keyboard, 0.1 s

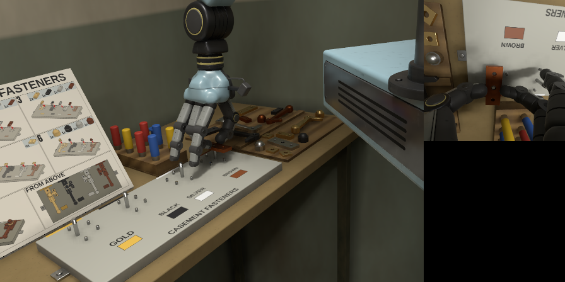R -34 344 884, -7 100 -7, -66 -10 -75, 21, tips 0 -25 159, 30 95 176, 0 20 161, -30 96 176. Base. Camera 401, -4 35 93, 99 11 0

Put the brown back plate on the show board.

> f3 x15
